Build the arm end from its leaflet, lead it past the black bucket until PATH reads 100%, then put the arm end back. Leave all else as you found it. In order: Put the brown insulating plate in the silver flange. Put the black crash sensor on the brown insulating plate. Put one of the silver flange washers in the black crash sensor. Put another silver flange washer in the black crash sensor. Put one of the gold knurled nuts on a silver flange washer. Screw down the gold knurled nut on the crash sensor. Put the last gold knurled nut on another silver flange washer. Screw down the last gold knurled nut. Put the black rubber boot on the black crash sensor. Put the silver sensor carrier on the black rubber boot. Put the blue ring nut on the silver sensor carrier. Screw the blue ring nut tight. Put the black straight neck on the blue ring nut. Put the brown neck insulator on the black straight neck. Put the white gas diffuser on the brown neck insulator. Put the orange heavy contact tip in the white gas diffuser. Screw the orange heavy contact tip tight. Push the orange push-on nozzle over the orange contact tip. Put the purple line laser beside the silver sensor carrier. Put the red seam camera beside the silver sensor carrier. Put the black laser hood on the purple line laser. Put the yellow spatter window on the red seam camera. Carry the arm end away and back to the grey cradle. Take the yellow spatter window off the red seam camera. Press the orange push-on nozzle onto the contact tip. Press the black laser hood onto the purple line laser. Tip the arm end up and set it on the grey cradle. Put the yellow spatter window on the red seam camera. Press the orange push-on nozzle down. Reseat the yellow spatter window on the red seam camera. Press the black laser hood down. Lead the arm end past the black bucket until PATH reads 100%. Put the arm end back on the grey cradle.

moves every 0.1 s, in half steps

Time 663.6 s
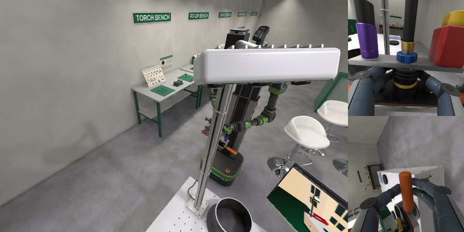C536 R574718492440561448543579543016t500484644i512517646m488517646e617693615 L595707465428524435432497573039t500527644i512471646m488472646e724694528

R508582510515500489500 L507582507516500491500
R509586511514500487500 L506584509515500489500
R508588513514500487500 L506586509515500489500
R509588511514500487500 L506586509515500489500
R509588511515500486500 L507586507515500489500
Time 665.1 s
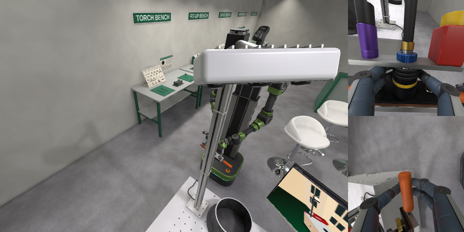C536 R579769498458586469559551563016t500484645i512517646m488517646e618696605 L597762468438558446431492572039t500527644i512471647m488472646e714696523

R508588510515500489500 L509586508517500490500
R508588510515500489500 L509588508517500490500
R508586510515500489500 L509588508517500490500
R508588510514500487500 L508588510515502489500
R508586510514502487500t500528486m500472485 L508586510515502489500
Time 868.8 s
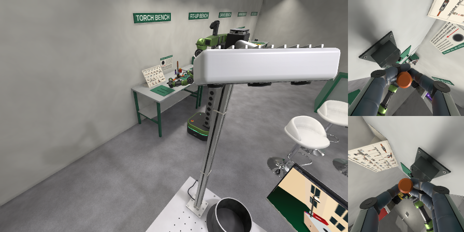C536 R543737890417534457552575459014t500483645i512515646m488514645e643697841 L497737835527533591450424542004t500511643i512500643m488481644e564697746

R503520499502500504500 L502518497
R502532501504500505500 L502532497504498505500
R500538500505500506500 L502538497505498506500
R502538501505500506500 L505538496505498506500
R503536499505500506500 L505536496505498506500
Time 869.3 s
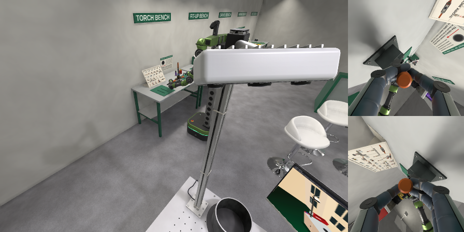C536 R543743890416533457550577460014t500483645i512515646m488514646e641696845 L497743835525531592452422540004t500511643i512500643m488481644e561696747

R504524498 L506524495
hold
hold
R503496499502500501500 L502498497
hold
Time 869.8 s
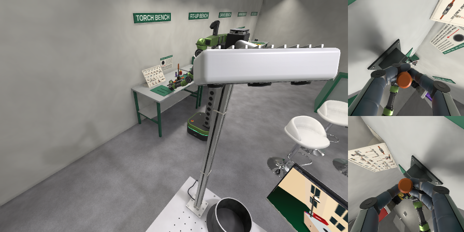C536 R543747890415532457549578462014t500483645i512515646m488514646e639694848 L497747835524530592453420538004t500511643i512500643m488481644e558695748

hold
hold
hold
R502500497 L499500497
R501506496 L498506496
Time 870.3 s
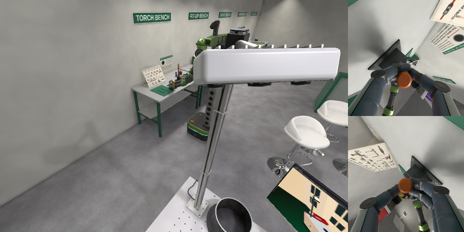C536 R543747890415532457549579462014t500483645i512515646m488514646e639694848 L497748835524530592453420538004t500511643i512500643m488481644e558695748

R498512496 L495510497
R498512496 L495512497
R499508497
R501502498
Rt500527486m500481491
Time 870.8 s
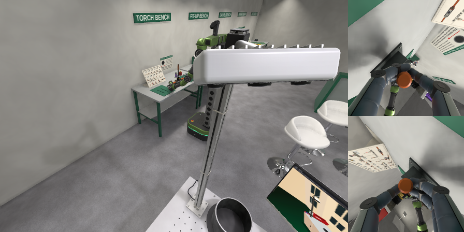C536 R542750890415532457549579462014t500483645i512515646m488514646e637693850 L496750835524530592453420538004t500511643i512500643m488481644e554693750

hold
hold
hold
hold
hold
R503494499
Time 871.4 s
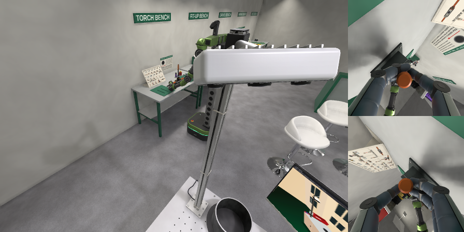C536 R542750890415532457549579462014t500484644i512515646m488514646e637693850 L496750835524530592453420538004t500511643i512500643m488481644e554693750

R502494501
hold
hold
hold
R503498499 L501498498
R503502499 L501502498
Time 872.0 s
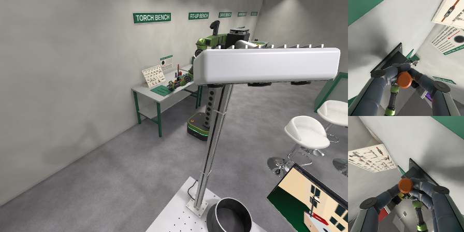C536 R542750890415532457549579462014t500484644i512515646m488514646e636693851 L496750835524530592453420538004t500511643i512500643m488481644e554693750

R504506498 L501506498
R504506498 L502508497
R501508498 L502510497
R500510500 L501508498
R500512500 L501510498t500480490i500511492m500534482
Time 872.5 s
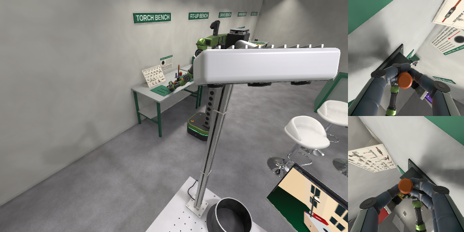C536 R542751890415531457548579462014t500484644i512515646m488514645e635691853 L496752835524530592453420538003t500511643i512501642m488482644e551692751

R500514500 L502512497
R500512500 L502510497
Lt500480488i500511495m500514497
Rt500525488
L502496497t500481488i500512494
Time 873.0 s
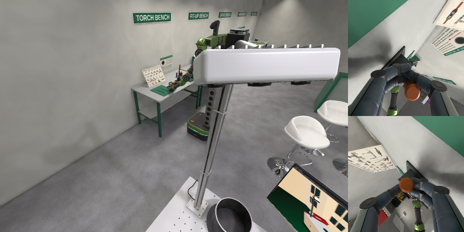C536 R542753890415531457548579462014t500484644i512516646m488514645e633690855 L496754835524530592453420538000t500504640i512502641m488499640e549691752

Lt500481488i500514493m500512496
Lt500480488m500513495
hold
R502498501501502498500 Lt500479487i500514493m500513494
Li500515492m500514493
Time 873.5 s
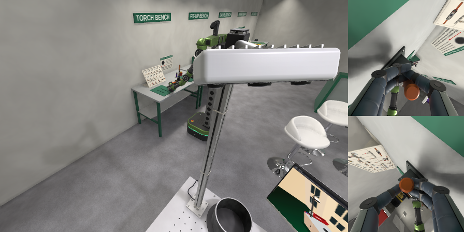C536 R542754890415531457548579462014t500484644i512516646m488514645e633690855 L496754835524530592453420538000t500503641i512502642m488499642e548691752

hold
Lt500479486
L502496497
L494496484
L484496470
L475496456
